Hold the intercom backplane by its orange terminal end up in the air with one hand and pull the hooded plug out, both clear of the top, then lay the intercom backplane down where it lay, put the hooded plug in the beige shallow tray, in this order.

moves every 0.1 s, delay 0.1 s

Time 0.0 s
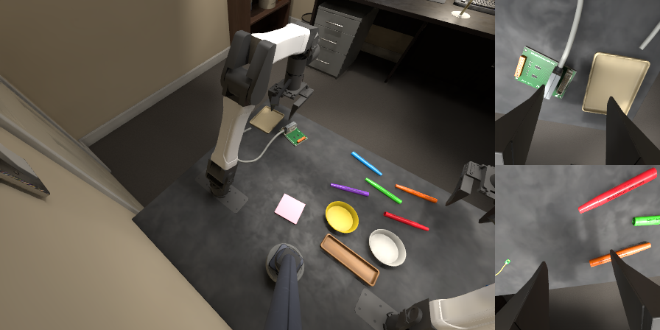C558 R644629294497600497423500564075 L530631388499600498423500564075

hold
R500501502
R499501505501498500500 L500499500501501499500
R498503512503496499500 L500498500502502497500
R494506522506493498500 L499497500503503496461
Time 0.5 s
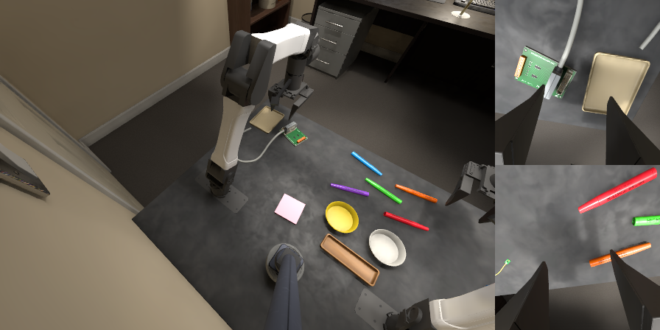C558 R643629294497600498422499563075 L530631389499600498423501564075

R490508532509490498500 L500495498505505494500
R487510540510488498500 L499493498506506492500
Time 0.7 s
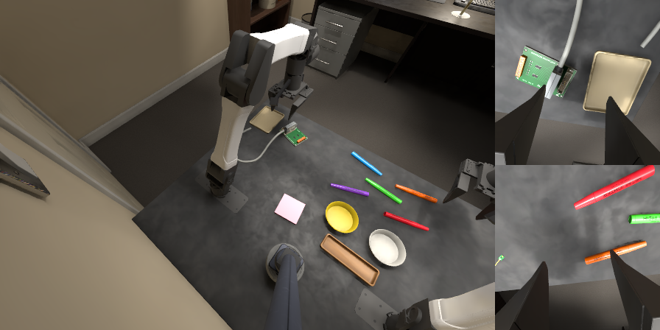C558 R642630299499600502419498559075 L530631388502600500425501566050

R482510545511486498500 L499492498508507491500
R477510549512484497500 L500492497509509490500
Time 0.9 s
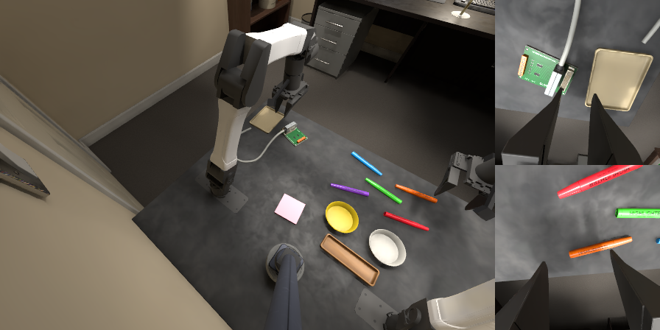C558 R640632307500600509415495552075 L530630388507600504428502569036

R474509551513483497500 L498493497509508490500
R473508551513483498500 L499494496509509490500
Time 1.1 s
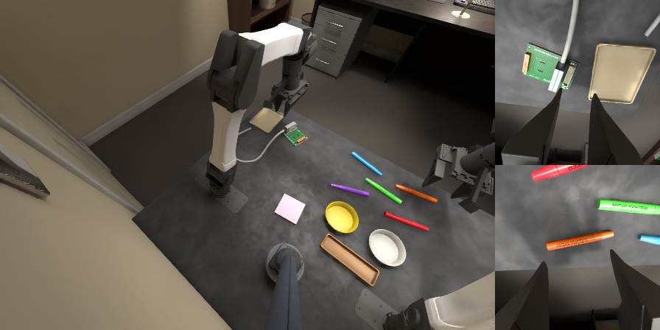C558 R637633314501599515411494545075 L530628388512599509431502572036

R471508549513483499500 L499495497509508491500
R467507548513483499500 L499496498508507493500
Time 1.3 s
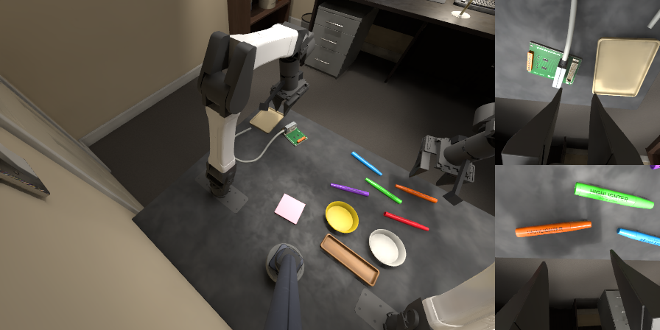C558 R631635325500597526405491531075 L530627387521597514436502577036

R462505547514482498500 L500496499506506494500
R457504546514482499500 L500497499505505495500
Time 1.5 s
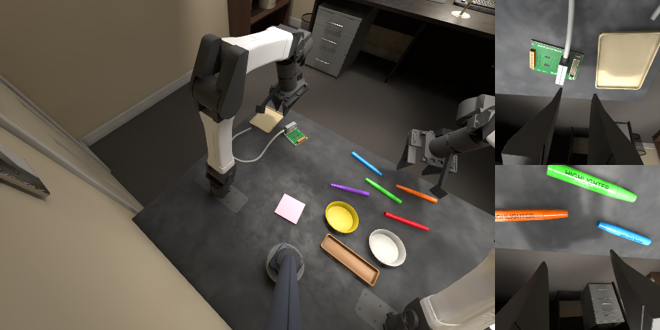C558 R625636334497594534403490520075 L530626387526595518439501580036

R454506543513482499500 L500497499504503497500
R451508540512483500500 L499498499503502498500
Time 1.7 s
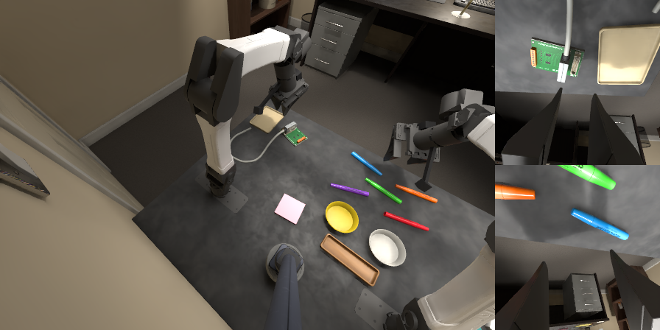C558 R617636343494590542401490508075 L530626386529594520442500581036

R448510538512483500500
R446510537513482500500
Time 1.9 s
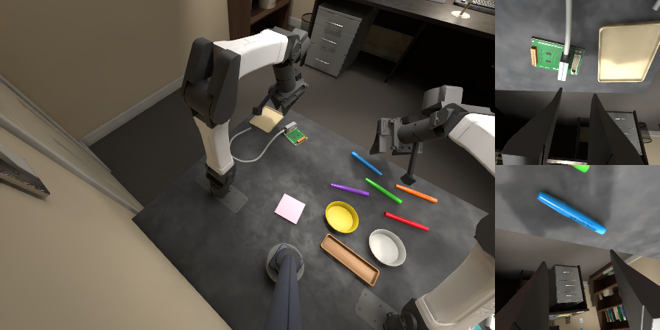C558 R610636349491588547401490499075 L530626387530593521442500582036

R445510533513482500500
R444509528513482501491
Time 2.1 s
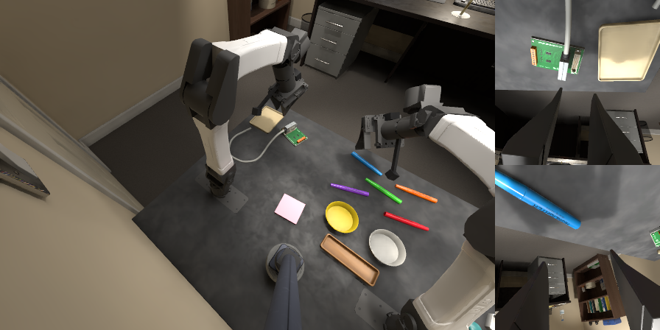C558 R598638357484582555402491484075 L530626386530593521443500582036

R444509524512483501500
R444508522511483501500
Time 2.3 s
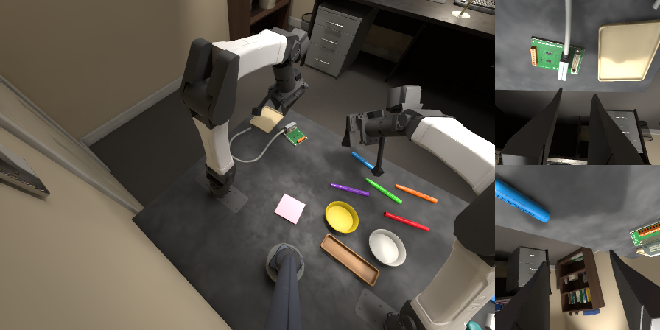C558 R587639363477577559404492472066 L530626386530593521442500582036

R446508518511484501500
R450509513510486501500
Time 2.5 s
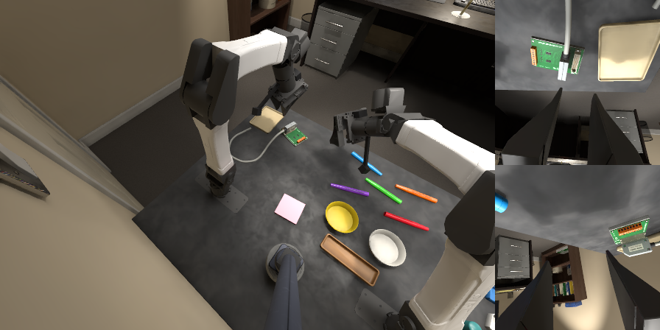C558 R577640367470572562408494462066 L530626386530593521443500582036

R456508509508488501500
R462508507507490501500
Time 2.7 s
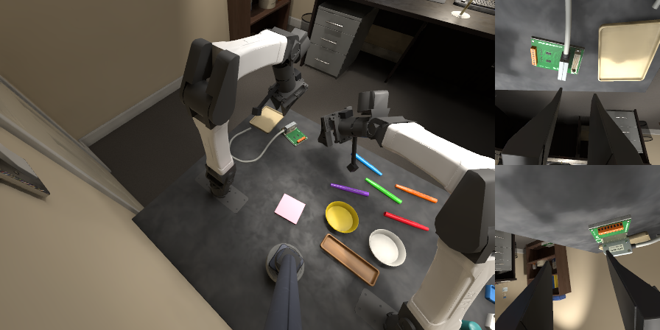C558 R568641369464568564411497454066 L529626386530593521442500582036

R469508504505492501500
R476507501504493501500
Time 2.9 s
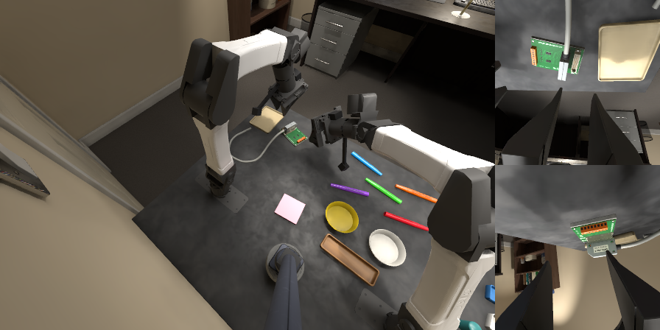C558 R563642370460565565414498449066 L530626386530593521443500582036

R482506500503495500500
R489506499502496500500
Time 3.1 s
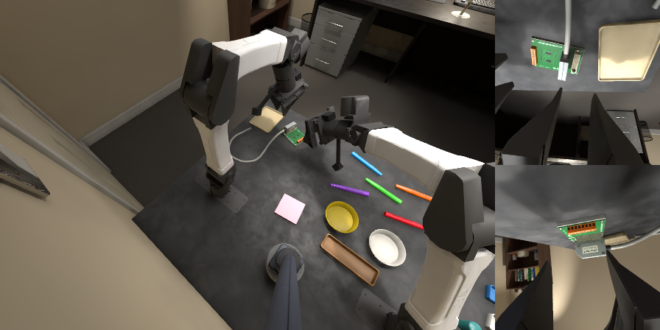C558 R558642371457562565416499445066 L530626386530593521442500582036

R493506499
hold
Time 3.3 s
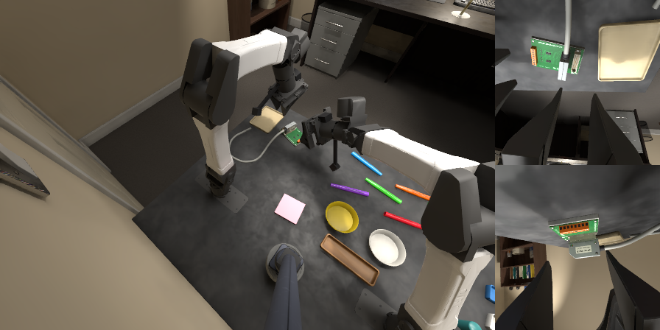C558 R556642371455561565417500444066 L530626386530593521443500582036

R498505499
hold
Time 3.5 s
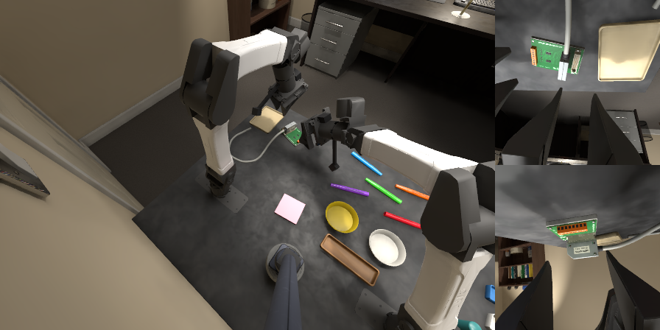C558 R556642371455561565418500443066 L530626386530593521443500582036

hold
R498505500
R497507501
R496508504498499501500
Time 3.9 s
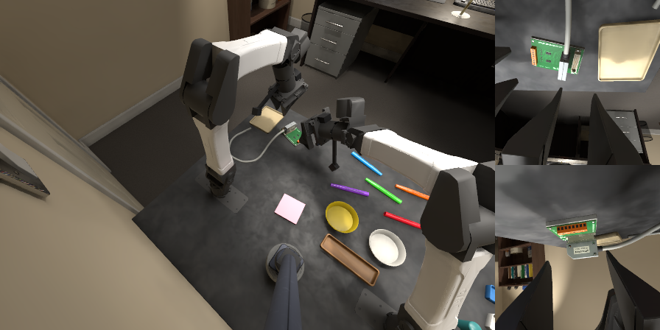C558 R556643371455562565418500443066 L530626386530593521442500582036

R496509508
R495510511498499502500
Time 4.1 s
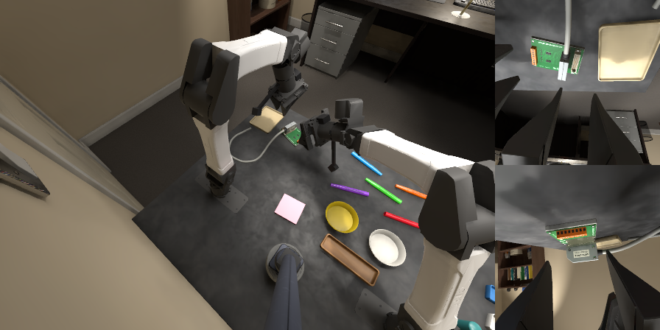C558 R556644371455562564418499443066 L530626386530593521443500582036

R497513511497500502500
R495514510
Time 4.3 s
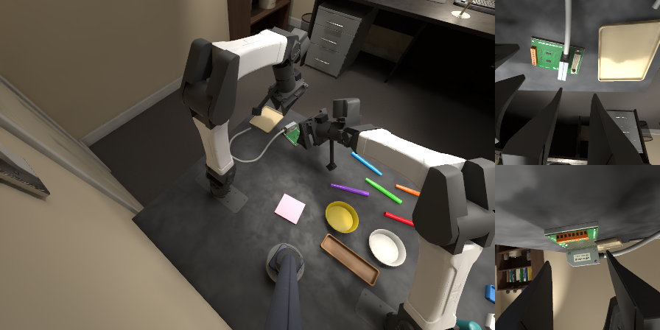C558 R555647374454562563418497443066 L530626386530593521442500582036

R496515509498500501500
R499513507498500501500
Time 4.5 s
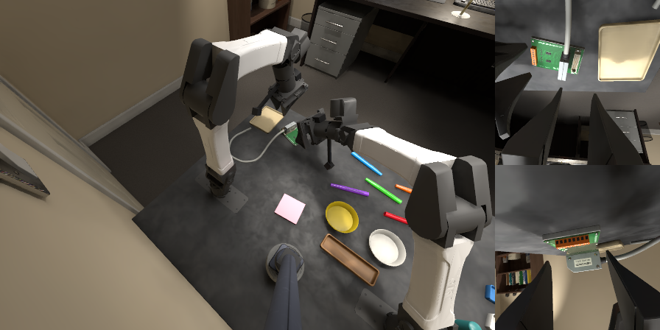C558 R553649376454563562418496443066 L530626386530593521442500582036

R499510505
hold
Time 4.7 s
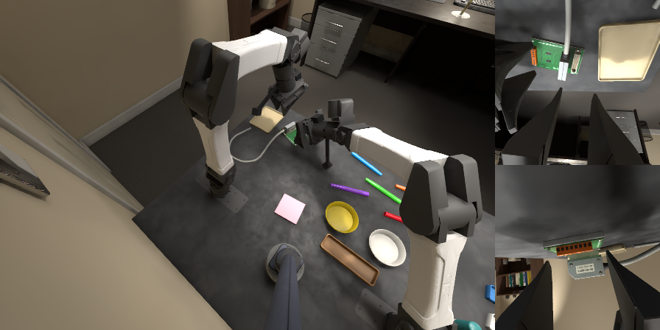C558 R553651377453563562418495443066 L530626386530593521442500582036

R501503501
hold
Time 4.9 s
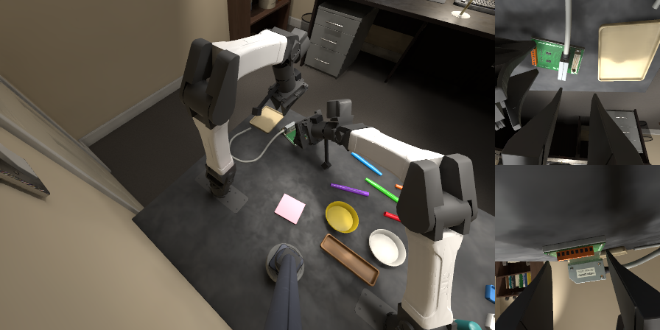C558 R553652377453563562418495443066 L530626386530593521442500582036

hold
R500506500499500500488
R501509499
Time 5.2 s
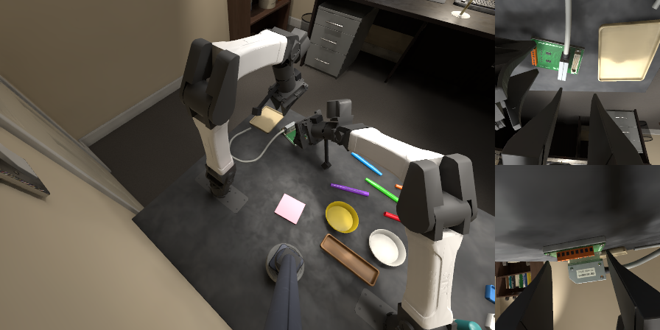C558 R553652377453563562418495443066 L530626386530593521443500582036

R502510499499500501500
R501509499
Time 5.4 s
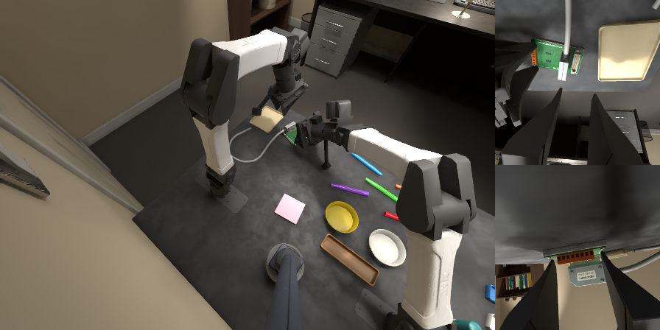C558 R554653377453563562418495443054 L530626386530593521442500582036

hold
hold
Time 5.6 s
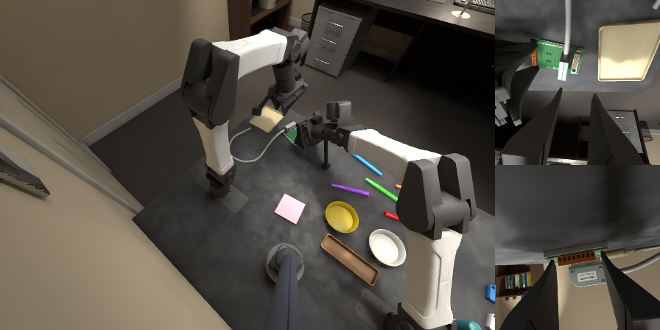C558 R554653377453563562418495443054 L530626386530593521443500582036

hold
R501508498499500500460
R501508498499500500460
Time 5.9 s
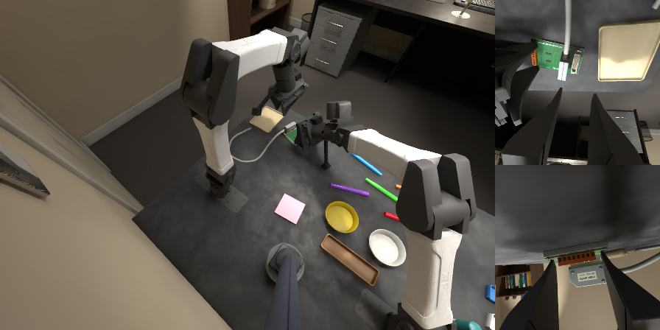C558 R553653378453562562418495443050 L530626386530593521443500582036

R503508497498500500460
R502508496497500500490
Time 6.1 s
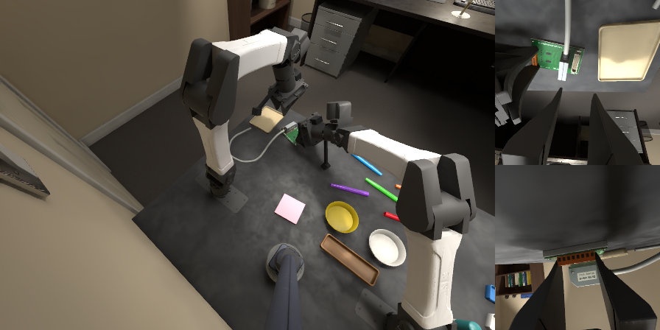C558 R553653378453562562418495443040 L530626386530593521443500582036

R501507496497500500490 L501499500
R501505496497500500490 L502499500
R501500496 L504498500
R501493496498500500500 L507496499
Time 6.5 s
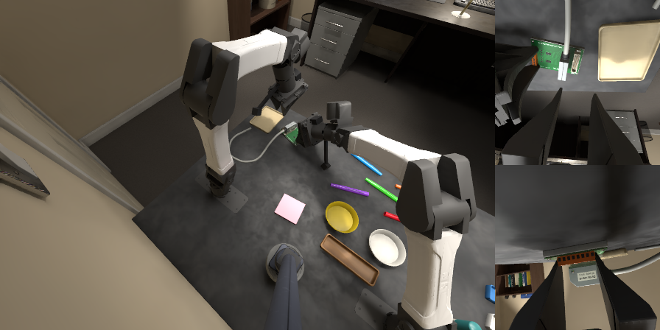C558 R553652377453562562418495442040 L530626386530593521443500582036

R503485496 L511494499
R501476495 L514494498
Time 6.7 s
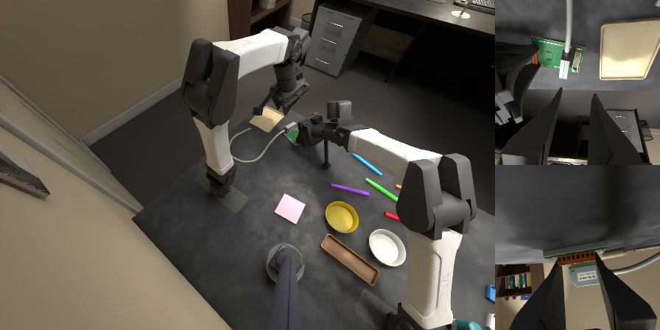C558 R554652377453564561418494443040 L532624386531593522443500582036

R501466497501500501500 L515495497
R501458501504500501500 L515495497
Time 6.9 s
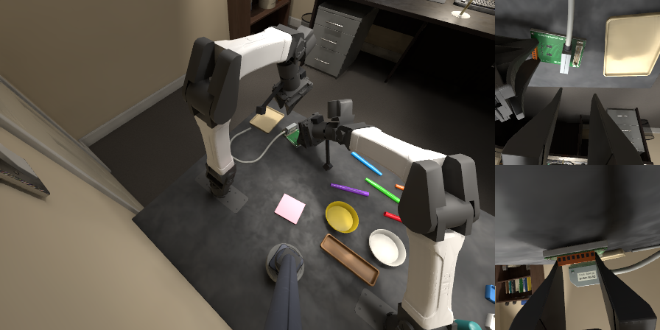C558 R554650374453566559418493443040 L535623385531593522443500582036

R499453504 L513495497
R500453506508500502500 L512495497
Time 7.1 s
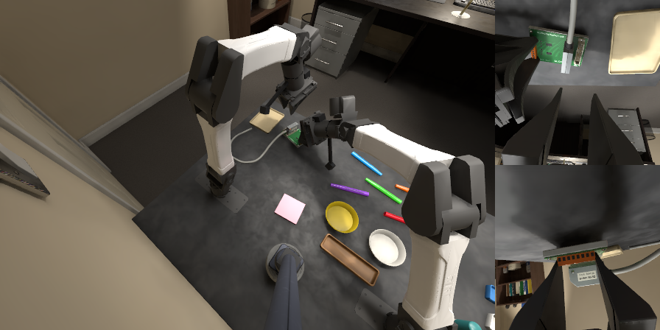C558 R555646373454567558418493443040 L537623385531593522443500582036

R498456506 L510496497
R498461506508499502500 L509497498
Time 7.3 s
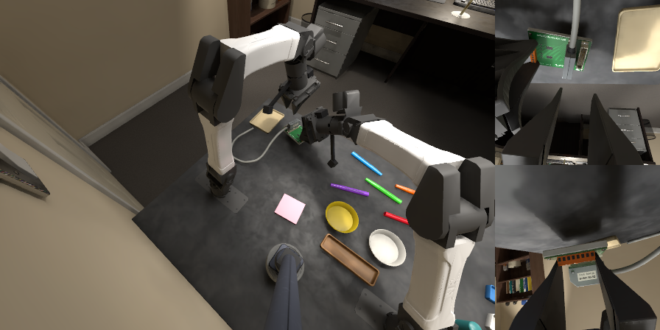C558 R554641373453566559418493443040 L539622384531593522443500582036

R499467506 L507498499
R497473505
